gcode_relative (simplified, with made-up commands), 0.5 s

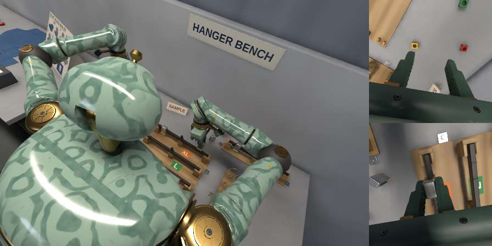R 441 -100 118, 0 -24 -97, -100 -1 0, 17. L 463 398 211, 0 0 -100, 91 40 0, 50. Base. Camera 1 -184 751, 59 26 -76, 54 -83 14

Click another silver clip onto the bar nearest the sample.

T1 G91 G1 X1.4 Y-0.2 Z-19.6 A-0.5 B-0.1 C-0.5 S0.0
